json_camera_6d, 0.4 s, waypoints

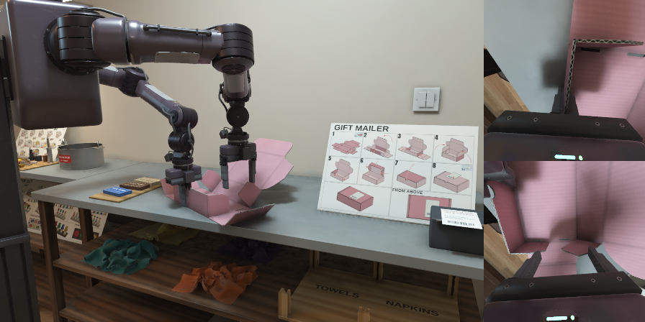R -9 66 1142, 3 98 20, 79 -14 59, 93. L -188 139 1209, 4 98 20, 80 -15 58, 3. Base. Camera 378, -2 -98 -19
{"right": {"position": [-0.009, 0.066, 1.142], "rotation": [-0.609, -0.143, 0.780, 0.793, -0.142, 0.593], "gripper": 0.093}, "left": {"position": [-0.188, 0.139, 1.209], "rotation": [-0.595, -0.139, 0.791, 0.803, -0.147, 0.578], "gripper": 0.003}, "base": [0.000, 0.000, 0.000]}

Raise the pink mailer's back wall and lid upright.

{"right": {"position": [-0.031, 0.090, 1.127], "rotation": [-0.611, -0.136, 0.780, 0.791, -0.101, 0.603], "gripper": 0.092}, "left": {"position": [-0.187, 0.143, 1.211], "rotation": [-0.609, -0.139, 0.781, 0.792, -0.147, 0.592], "gripper": 0.000}, "base": [0.000, 0.000, 0.000]}
